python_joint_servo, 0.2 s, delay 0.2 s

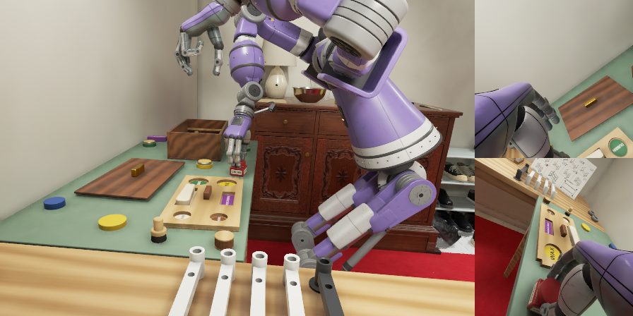R joints 151 -7 -144 121 -5 -23 133, 357 107 805, -1 2 -100, 33 94 1, 36, tips 15 20 124, 24 70 125, 7 72 125, -10 42 56. L joints 143 82 -82 127 85 -85 44, 441 298 1072, 0 0 -100, -100 2 0, 45, tips 15 -9 125, 21 -71 127, 4 -67 126, -10 -40 66. Torso joints 360. Base. Camera 286 1036 1072, 8 -96 -27, -100 -9 4
right.servo_j([2.628, -0.123, -2.517, 2.110, -0.088, -0.394, 2.324])
right.gripper.move(0.036)
right.move_thumb(0.015, 0.020, 0.124)
right.move_index(0.024, 0.070, 0.125)
right.move_middle(0.007, 0.072, 0.125)
right.move_ring(-0.010, 0.042, 0.056)
left.servo_j([2.490, 1.428, -1.425, 2.212, 1.479, -1.487, 0.765])
left.gripper.move(0.045)
left.move_thumb(0.015, -0.009, 0.125)
left.move_index(0.021, -0.071, 0.127)
left.move_middle(0.004, -0.067, 0.126)
left.move_ring(-0.010, -0.040, 0.066)
torso.move(0.360)
base.move(0.000, 0.000, 0.000)

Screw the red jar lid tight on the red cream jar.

right.servo_j([2.482, -0.157, -2.300, 2.179, 0.671, -1.041, 2.295])
right.gripper.move(0.021)
right.move_thumb(0.016, 0.037, 0.120)
right.move_index(0.023, 0.062, 0.123)
right.move_middle(0.006, 0.064, 0.123)
left.servo_j([2.492, 1.427, -1.424, 2.210, 1.480, -1.488, 0.765])
left.move_thumb(0.015, -0.009, 0.124)
torso.move(0.359)
